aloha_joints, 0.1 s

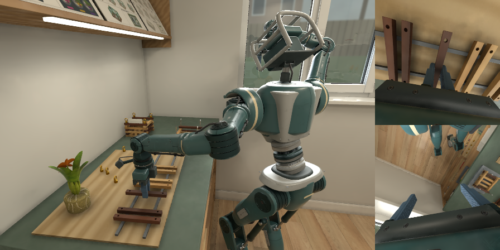R joints 161 39 -112 98 -34 109 -123, 302 -182 457, 0 0 -100, 0 100 0, 110. L joints 89 136 -102 106 -93 77 25, 86 621 43, 0 0 -100, 82 -57 0, 15. Torso joints 384. Base. Camera -574 776 550, 84 -43 -34, -46 -89 -2
[1.553, 2.372, -1.786, 1.849, -1.620, 1.344, 0.445, 0.14, 2.802, 0.685, -1.963, 1.709, -0.601, 1.897, -2.144, 1.00, 0.384, 0.000, 0.000, 0.000]

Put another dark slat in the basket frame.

[1.517, 2.366, -1.673, 1.937, -1.584, 1.423, 0.536, 0.00, 2.806, 0.683, -1.968, 1.707, -0.599, 1.896, -2.148, 1.00, 0.383, 0.000, 0.000, 0.000]
